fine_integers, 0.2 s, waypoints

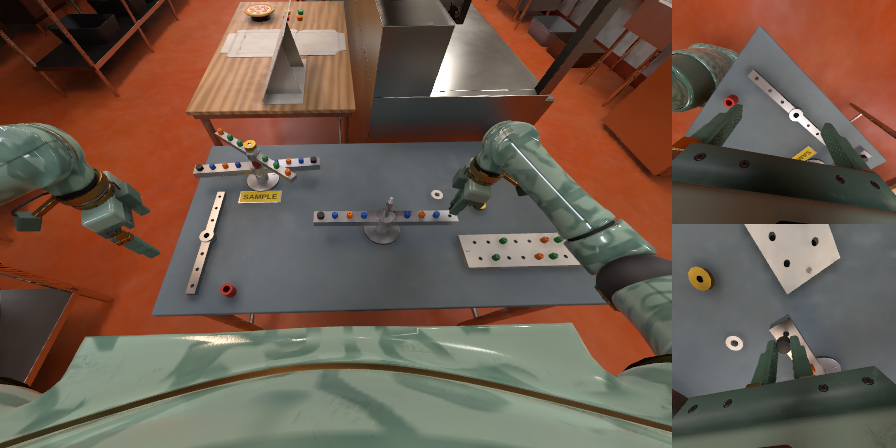R 450 -329 108, 0 4 -100, -94 35 1, 19. L 353 394 187, 0 -2 -100, 87 50 0, 110. Base. Camera 102 -2 617, 51 -1 -86, -3 -100 0
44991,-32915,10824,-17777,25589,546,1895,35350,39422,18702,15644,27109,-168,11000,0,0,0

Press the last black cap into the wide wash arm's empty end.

44967,-32940,10813,-17774,25585,551,0,35360,39430,18693,15642,27110,-172,11000,4,12,-2
